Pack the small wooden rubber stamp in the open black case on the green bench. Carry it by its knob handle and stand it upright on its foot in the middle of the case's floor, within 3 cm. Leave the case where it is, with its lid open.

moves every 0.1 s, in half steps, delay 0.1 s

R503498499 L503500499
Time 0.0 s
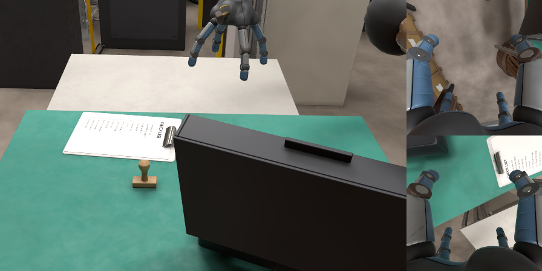C535 R526643555495599490469508595195t500390679i609500679m500609679r391500679e612594623 L612633330490599502450493586195t500610679i610500679m500390679r390500679e581560424

R498500492499500502500t500506500i494500500m500494500r506500500
R492502482500500504500t500512500i489500500m500489500r511500500
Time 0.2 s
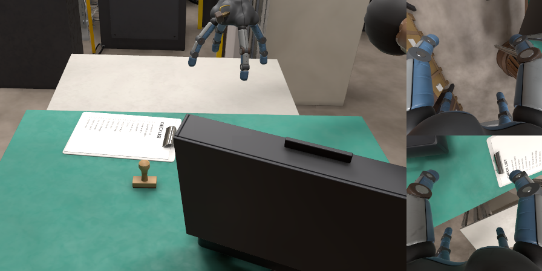C535 R526643555495599490469508595195t500392679i608500679m500608679r392500679e612594622 L612633330490599502450493586195t500610679i610500679m500390679r390500679e581561424

R485504472498500508500t500511500i489500500m500489500r511500500
R479506462497502510500t500508500i489500500m500489500r511500500
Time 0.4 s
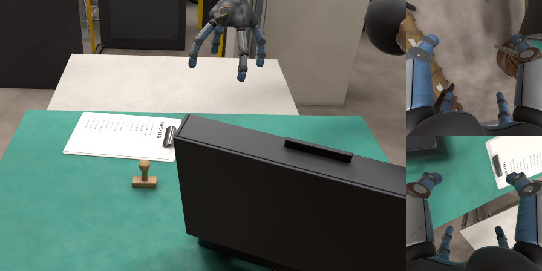C535 R524643553493599490469507595181t500400679i600500679m500600679r400500679e611594622 L612633330490599502450493586195t500610679i610500679m500390679r390500679e581561424

R473506452497502514500t500505500i489500500m500489500r511500500
R470506441497502519500t500505500i489500500m500489500r511500500e482512474
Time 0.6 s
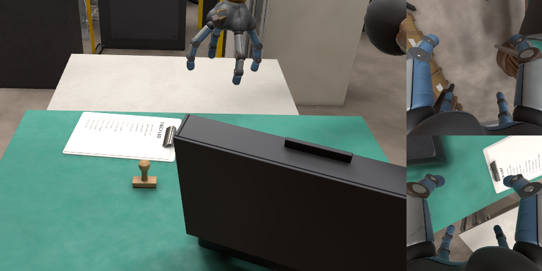C535 R521644548489599489469507595170t500405679i594500679m500594679r406500679e610596620 L612633330490599502450493586195t500610679i610500679m500390679r390500679e581561424

R468508437495502522500t500506500i489500500m500489500r511500500e485514476
R467508435496502525500t500507500i489500500m500489500r511500500
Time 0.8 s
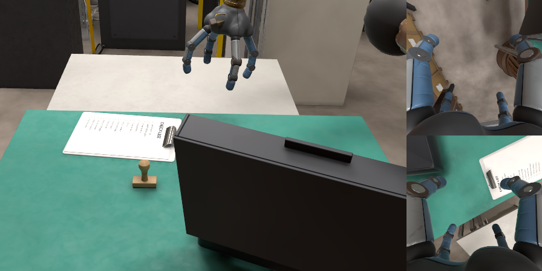C535 R517645541482598488469506595159t500408679i587500679m500587679r413500679e608597617 L612633330490599502450493586195t500610679i610500679m500390679r390500679e581561424

R469508434495502527500t500508500i489500500m500489500r511500500
R469508434494502528500t500508500i489500500m500489500r511500500
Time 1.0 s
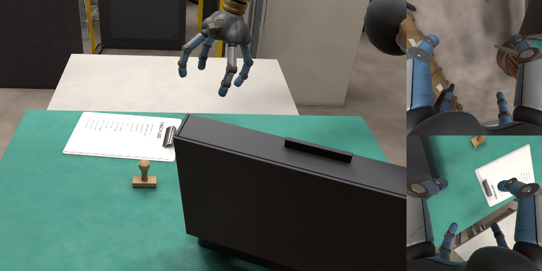C535 R511646532470595486470505595145t500414679i578500679m500578679r422500679e606600613 L612633330490599502450493586195t500610679i610500679m500390679r390500679e581561424

R469510436494502528500t500509500i489500500m500489500r511500500e492528473
R468510437492502528500t500509500i489500500m500489500r511500500e493526474 L502498501
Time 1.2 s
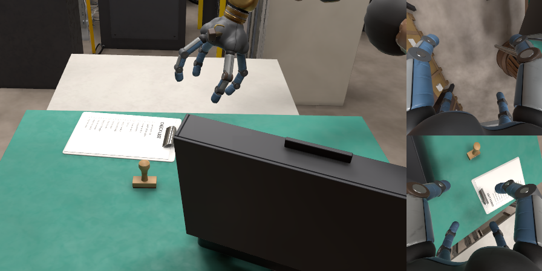C535 R507648525461591485470503595133t500420679i572500679m500572679r428500679e605603610 L612633330490599502450493586195t500610679i610500679m500390679r390500679e581561424

R469512438492502528500t500509500i495500500m500495500r505500500e494532469
R469516438494502528500t500509500i496500500m500496500r504500500e496538469
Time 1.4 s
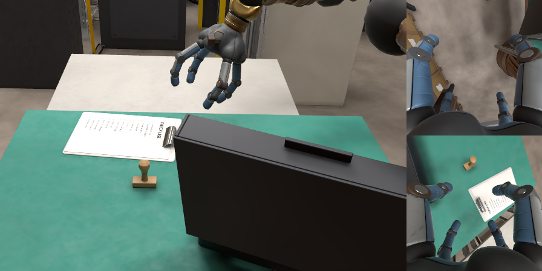C535 R503649518452586483471503596121t500426679i566500679m500566679r434500679e605606607 L612633330490599502450493586195t500610679i610500679m500390679r390500679e581560425

R467518439494502528500t500510500e496540464
R467522439494502528500t500503499i492500499m500492499r508500499e498544461
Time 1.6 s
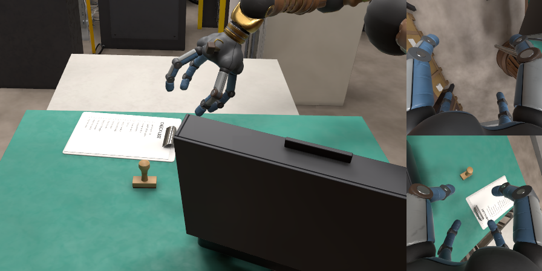C535 R500650513446582482471502596116t500430679i566500679m500566679r434500679e604608606 L612633330490599502450493586195t500610679i610500679m500390679r390500679e581561425

R466528441494502528500t500511498i480500496m500480496r520500496e497544458
R464532445495502527500t500503499i497500499m500497499r503500499e498544456
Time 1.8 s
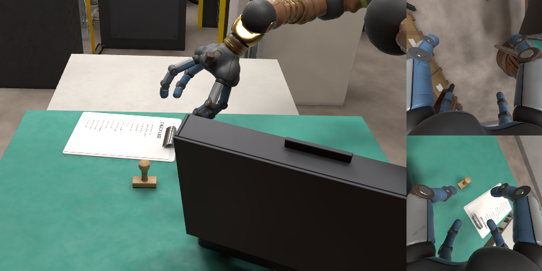C535 R494654504436574480472501596102t500435678i557500678m500557678r443500678e604615599 L612633330490599502450493586195t500610679i610500679m500390679r390500679e581561425

R464534449494502524500t500501501i507500501m500507501r493500501e500542453
R465540454495502522500t500497501e501542451
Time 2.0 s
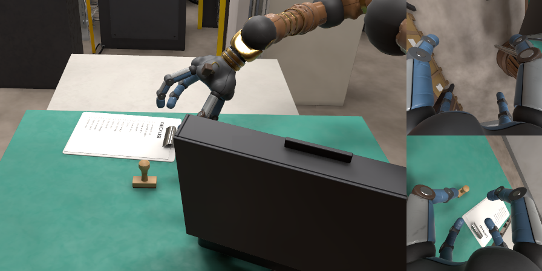C535 R490657500431570480473501596097t500438678i555500677m500555677r445500677e603617597 L612633330490599502450493586195t500610679i610500679m500390679r390500679e581561425

R469540461497502519500e499536454
R473536470497502514500e499528459
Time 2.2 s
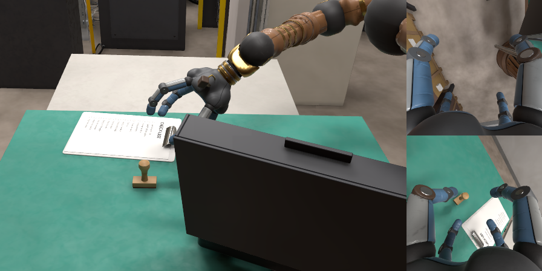C535 R486661494426564479473500596107t500436679i563500679m500563679r437500679e604621592 L612633330490599502450493586195t500610679i610500679m500390679r390500679e581560425

R477528479
R485524485498500504500
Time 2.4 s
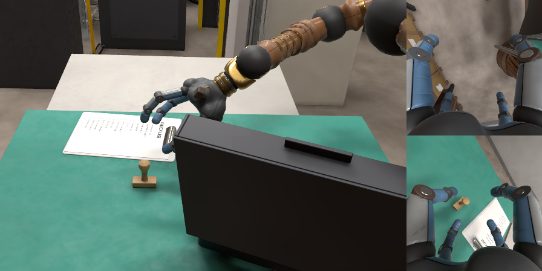C535 R482666491424561480474500597108t500436679i564500679m500564679r436500679e603625586 L612633330490599502450493586195t500610679i610500679m500390679r390500679e581560425

R490514493
hold
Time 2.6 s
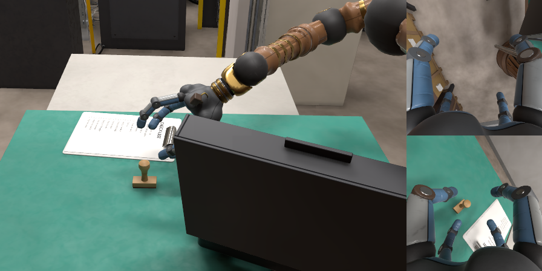C535 R481668490423561479474500597108t500436679i564500679m500564679r436500679e603625584 L612634330490599502450493586195t500610679i610500679m500390679r390500679e581560425

hold
hold
hold
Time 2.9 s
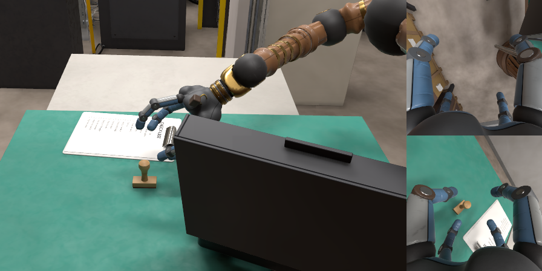C535 R480668490423560479474500597108t500436679i564500679m500564679r436500679e603626584 L612633330490599502450493586195t500610679i610500679m500390679r390500679e581560425

hold
R503496504
R504496505
hold
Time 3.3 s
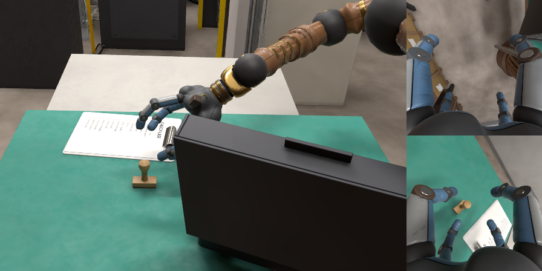C535 R481667490423560479474500597108t500436679i564500679m500564679r436500679e603626584 L612633330490599503450493586195t500610679i610500679m500390679r390500679e581560425

hold
R502500501t500501500i499500500m500499500r501500500
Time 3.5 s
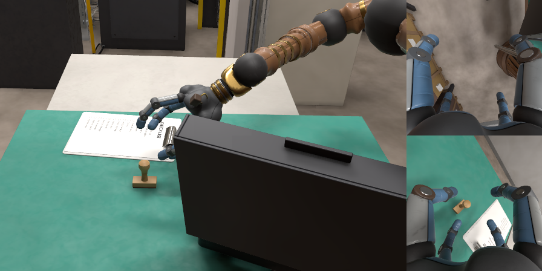C535 R481667490423560479474500597108t500436679i564500679m500564679r436500679e603626584 L612633330490599502450493586195t500610679i610500679m500390679r390500679e581560425

R498506499t500506500i494500500m500494500r506500500
R496512498t500512500i488500500m500488500r512500500
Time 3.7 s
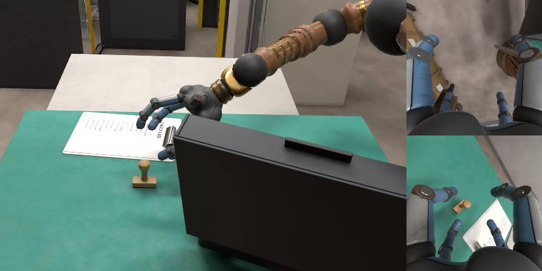C535 R481668490423560479474500597107t500436679i563500679m500563679r437500679e603626584 L612633330490599502450493586195t500610679i610500679m500390679r390500679e581560425

R496518500t500512500i488500500m500488500r512500500
R496520500t500512500i488500500m500488500r512500500e497502489
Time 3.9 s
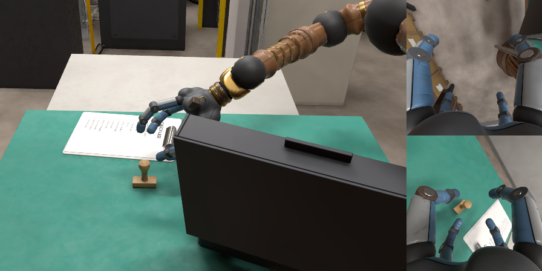C535 R480670490423561479474500597087t500447679i554500679m500554679r446500679e603627583 L612633330490599502450493586195t500610679i610500679m500390679r390500679e581560425

R496522498t500512500i488500500m500488500r512500500e495500488
R495522497t500512500i488500500m500488500r512500500e496504486
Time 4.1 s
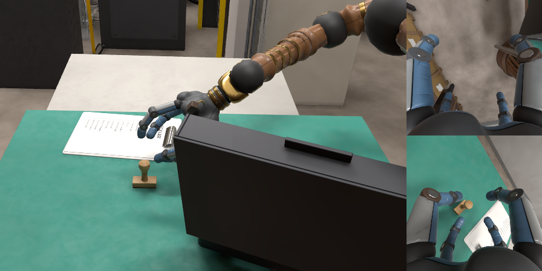C535 R479673489423560479474500597073t500454679i547500679m500547679r453500679e603627582 L612633330490599502450493586195t500610679i610500679m500390679r390500679e581560425

R495522497t500505500i495500500m500495500r504500500e497506485
R494522499t500507497i489500496m500489496r511500496e497504485
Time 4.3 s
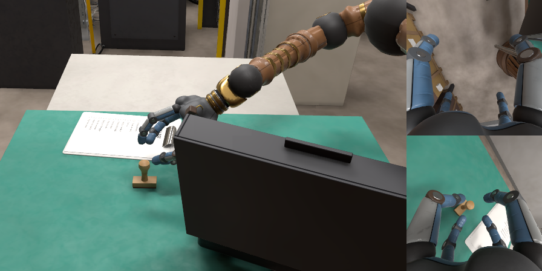C535 R478675489423560479474500597062t500460679i542500679m500542679r458500679e603627581 L612634330490599502450493586195t500610679i610500679m500390679r390500679e581561425

R494522499t500502500i497500500m500497500r503500500e498504483
R493522501t500503501i497500501m500497501r503500501e498504483
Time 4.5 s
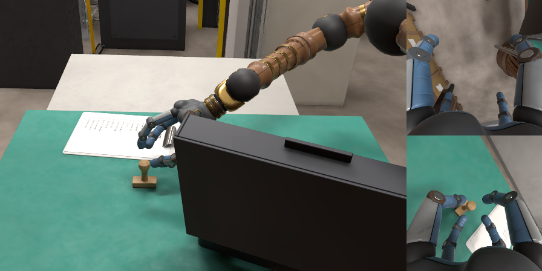C535 R477679489423560479474500597054t500463678i536500677m500536677r464500677e603628579 L612633330490599502450493586195t500610679i610500679m500390679r390500679e581561425

R494520499t500501500i498500500m500498500r502500500e496502482
R492518498t500513495i481500492m500481492r519500492e495500484
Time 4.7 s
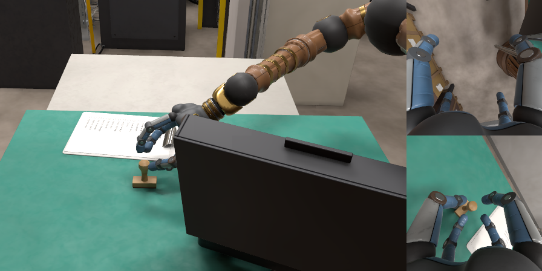C535 R476681488423560479474500597053t500464679i536500679m500536679r463500679e603629578 L612633330490599502450493586195t500610679i610500679m500390679r390500679e581560425

R492516498t500503499i496500499m500496499r504500499e493500483
R493514501t500506498i491500497m500491497r509500497e495500484
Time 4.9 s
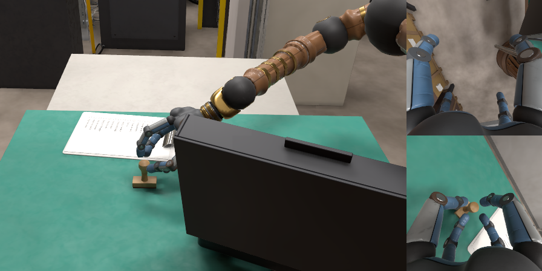C535 R475683488423560479474500597037t500470676i527500675m500527675r473500675e603629577 L612634330490599502450493586195t500610679i610500679m500390679r390500679e581561425

R494510499t500493503i510500504m500510504r491500504e494498486
R496506498e494498486
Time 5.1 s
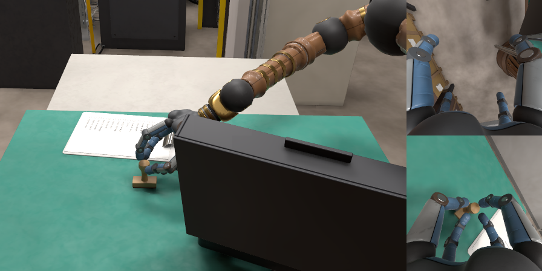C535 R473685488423560479474500597038t500470677i527500675m500527675r473500675e602629575 L612633330490599502450493586195t500610679i610500679m500390679r390500679e581561425

R498504499e495498488
R497502501e496496491
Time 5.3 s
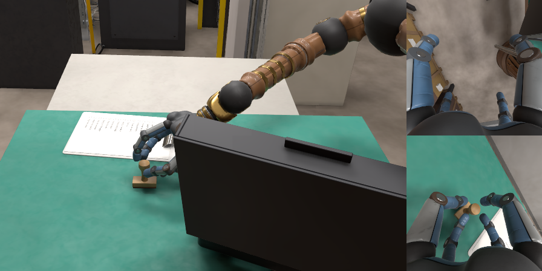C535 R473686487423560479474500597051t500465679i535500678m500535678r466500678e602629575 L612633330490599502450493586195t500610679i610500679m500390679r390500679e581561425

Ri501500501m500501501e496498491
R502498501
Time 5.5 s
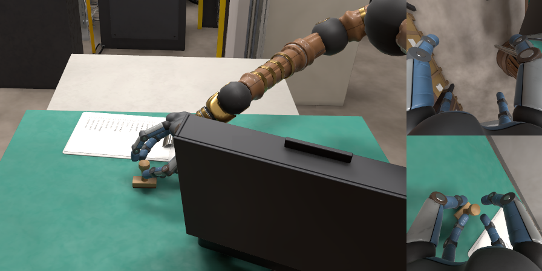C535 R472686487423560479474500597052t500464679i536500679m500536679r465500678e602629574 L612633330490599503450493586195t500610679i610500679m500390679r390500679e581561425

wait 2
Rt500503500i497500500m500497500r502500501
Rt500505500i495500500m500495500r504500501
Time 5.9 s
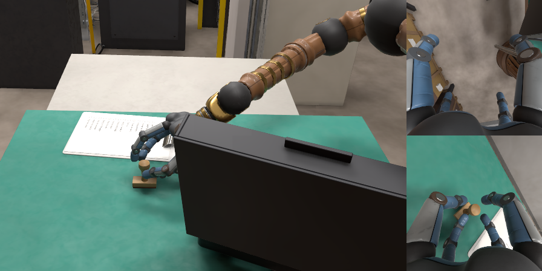C535 R473686487423560479474500597052t500464679i536500679m500536679r465500678e602629574 L612633330490599503450493586195t500610679i610500679m500390679r390500679e581561425

Rt500505500i494500500m500495500r505500500
Rt500505500i494500500m500494500r506500500
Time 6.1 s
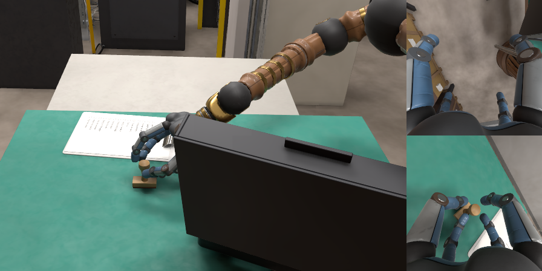C535 R473686487423560479474500597044t500469679i532500679m500532679r468500679e602629574 L612633330490599503450493586195t500610679i610500679m500390679r390500679e581561425

Rt500505500i494500500m500494500r506500500
Rt500505500i494500500m500494500r505500500
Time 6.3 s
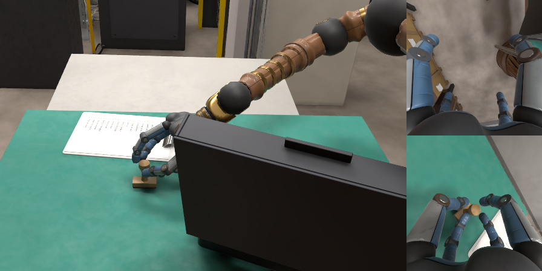C535 R473686487423560479474500597039t500471679i529500679m500530679r470500679e602629574 L612633330490599503450493586195t500610679i610500679m500390679r390500679e581561425

Rt500505500i494500500m500494500r506500500
Rt500505500i494500499m500494499r506500499
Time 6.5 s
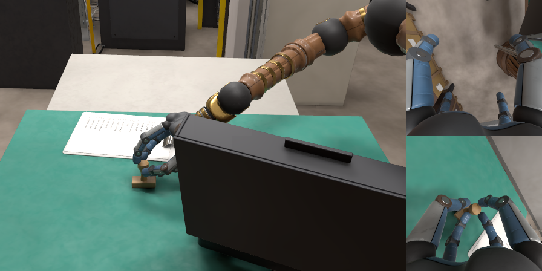C535 R473686487423560479474500597032t500474679i526500679m500526679r473500679e602629574 L612633330490599503450493586195t500610679i610500679m500390679r390500679e581561425

Rt500505500i498500499m500494499r501500499
Rt500501500i499500499m500497500
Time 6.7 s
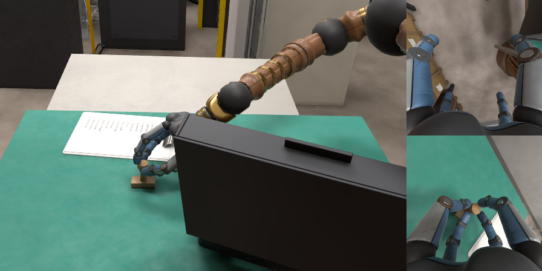C535 R473686487423560479474500597026t500477680i525500680m500523680r475500679e602629574 L612633330490599503450493586195t500610679i610500679m500390679r390500679e581561425

Rt500503498i492500496m500494497r508500497
Rt500507496i486500494m500489494r513500495
R502496501t500511494i482500491m500485491r517500492
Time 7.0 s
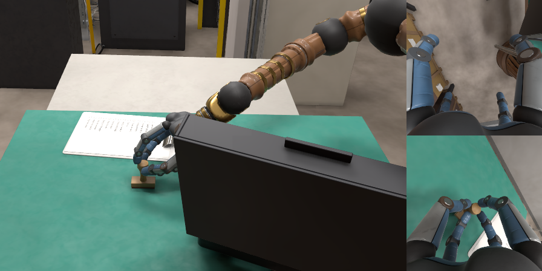C535 R473686487423560479474500597026t500477679i525500679m500522679r476500679e602629574 L612633330490599503450493586195t500610679i610500679m500390679r390500679e581561425

R502484501
R504468502i483500492e493486505
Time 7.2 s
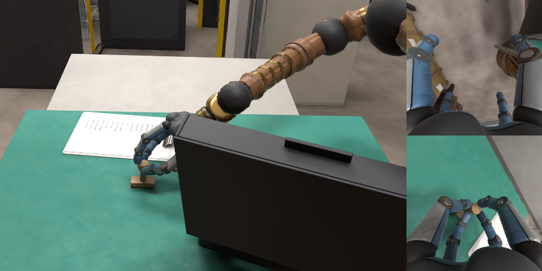C535 R473685487423561479474500597024t500478678i523500679m500521678r479500678e602629575 L612633330490599503450493586195t500610679i610500679m500390679r390500679e581561425

R506448501i485500493r512501494e490480510
R509436500m502487493e489476512
